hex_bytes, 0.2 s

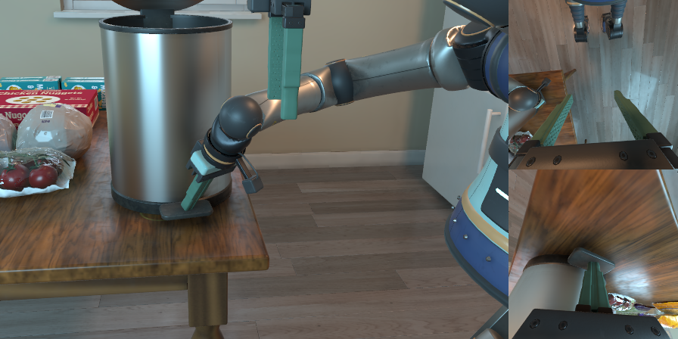R -110 421 924, -41 82 39, -69 0 -72, 0. L 35 154 638, 0 100 0, 14 0 -99, 80. Camera 462, 1 36 93, 100 -2 0

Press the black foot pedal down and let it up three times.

82180A82A800800800FD3800800800800800800000
